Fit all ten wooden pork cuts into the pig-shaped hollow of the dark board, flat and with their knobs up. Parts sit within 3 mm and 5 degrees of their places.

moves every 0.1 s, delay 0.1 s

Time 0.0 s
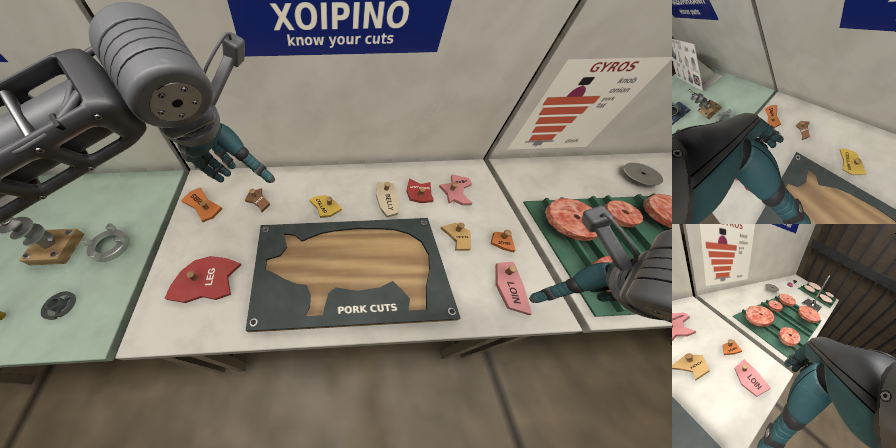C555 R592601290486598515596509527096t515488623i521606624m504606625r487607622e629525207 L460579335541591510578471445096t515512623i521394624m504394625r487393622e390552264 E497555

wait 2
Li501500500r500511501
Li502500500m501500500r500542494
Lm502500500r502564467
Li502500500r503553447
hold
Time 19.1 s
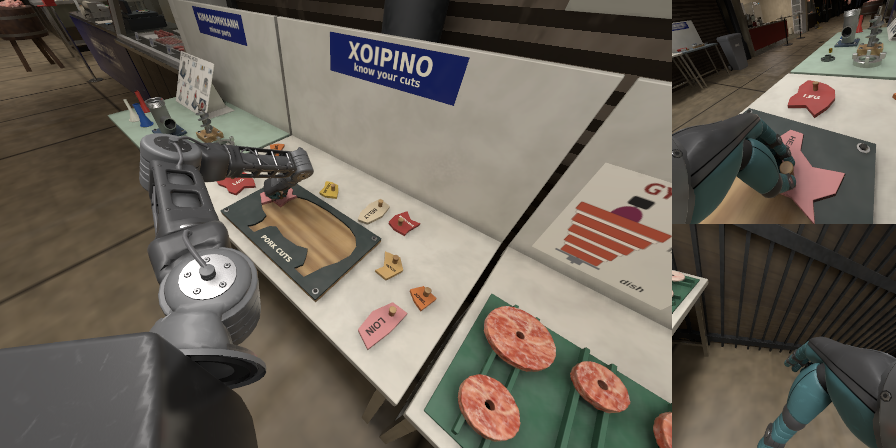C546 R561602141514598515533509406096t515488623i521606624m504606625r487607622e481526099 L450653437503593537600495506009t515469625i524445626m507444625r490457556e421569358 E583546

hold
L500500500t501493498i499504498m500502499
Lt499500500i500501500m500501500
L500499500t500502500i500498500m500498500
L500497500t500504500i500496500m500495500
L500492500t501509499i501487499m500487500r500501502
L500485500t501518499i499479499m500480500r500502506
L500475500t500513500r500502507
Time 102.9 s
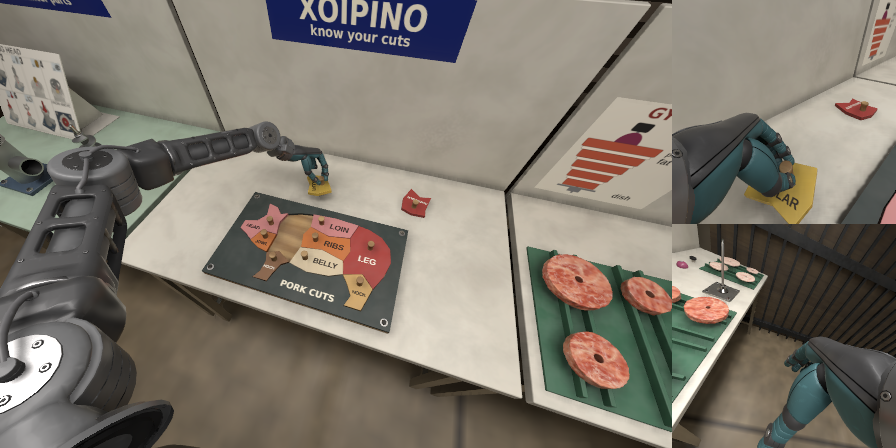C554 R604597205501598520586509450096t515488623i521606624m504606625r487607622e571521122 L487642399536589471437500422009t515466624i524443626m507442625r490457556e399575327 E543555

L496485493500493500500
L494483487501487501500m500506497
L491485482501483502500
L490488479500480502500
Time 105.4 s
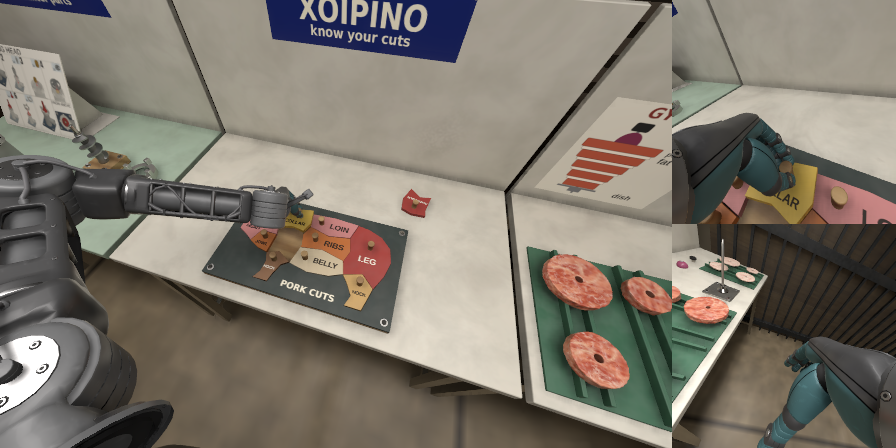C554 R604597205501598520586509450096t515488623i521606624m504606625r487607622e571521122 L471643366532593517548500412009t515466625i524443626m506443625r490457556e383571318 E543555

L500503500
L499505500
L499507500
L500507500
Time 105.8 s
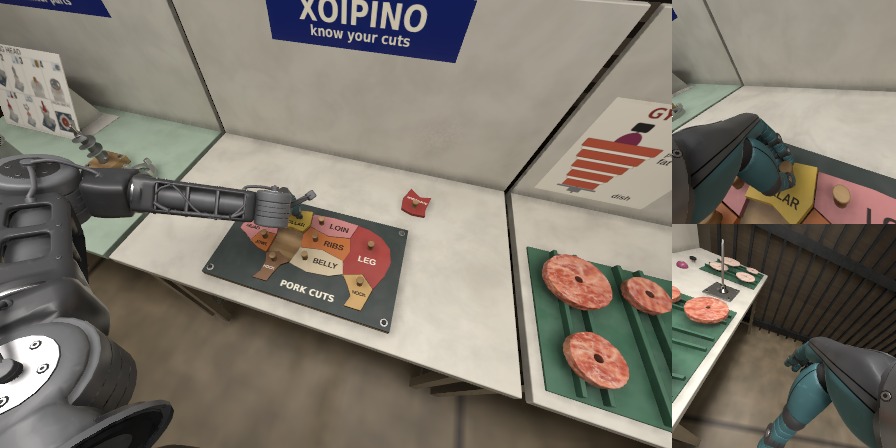C554 R604597205501598520586509450096t515488623i521606624m504606625r487607622e571521122 L471645367529594516548500412009t515466625i524443626m506443625r490457556e384572319 E543555

L501506500
L501504501
hold
hold
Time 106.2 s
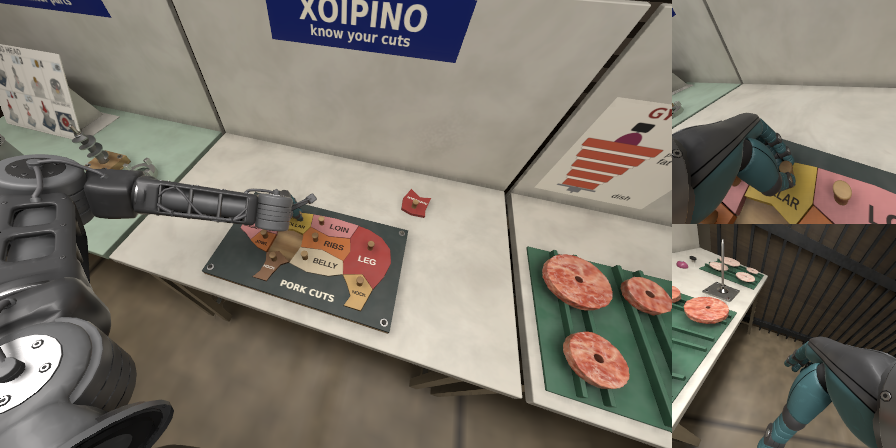C554 R604597205501598520586509450096t515488623i521606624m504606625r487607622e571521122 L471648367529594516548500412009t515466625i524443626m506443625r490457556e385572319 E543555

hold
Lt501494498i499504499m500503499
Lt499500500i500501500m500501500
L500499500t500502500i500498500m500498500
L500497500t500504500i500496500m500495500
L501491501t500509499i500488499m500488499r500501502
L503484501t500518499i500480499m500481499r500501505
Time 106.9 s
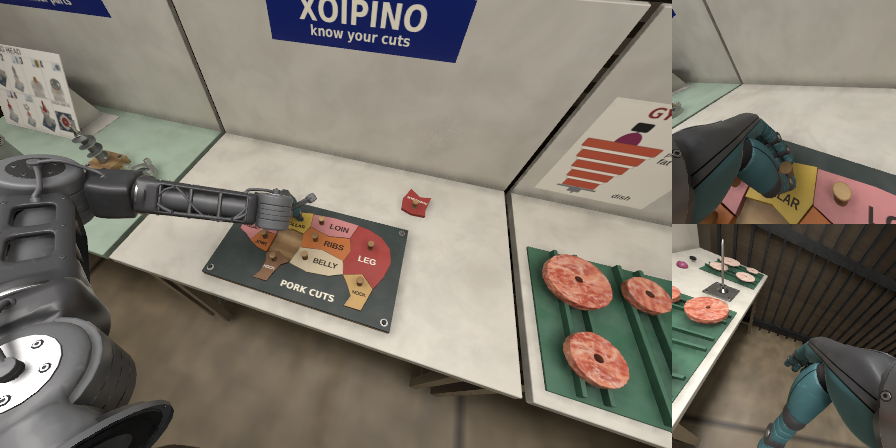C554 R604597205501598520586509450096t515488623i521606624m504606625r487607622e571521122 L471647367529594516548500412015t515470625i524439626m506439625r490457556e385572319 E543555

L509474501501499499500t500513500i500484500m500485500r500502508
L517468501501498499500i500491500r500502506
L532467502501497498500r500501505
L546470504502496498500r500500503
